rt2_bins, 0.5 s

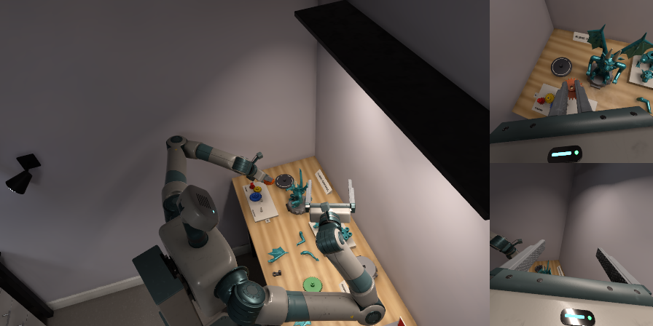R 540 -119 594, 69 71 -10, 72 -69 7, 128. L 594 357 202, 59 7 -80, 11 -99 0, 17. Base. Camera -131 -753 1611, 34 63 -69, 81 -57 -12

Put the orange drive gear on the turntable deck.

0 128 128 128 128 128 128 0 106 149 55 128 128 106 255 128 128 128
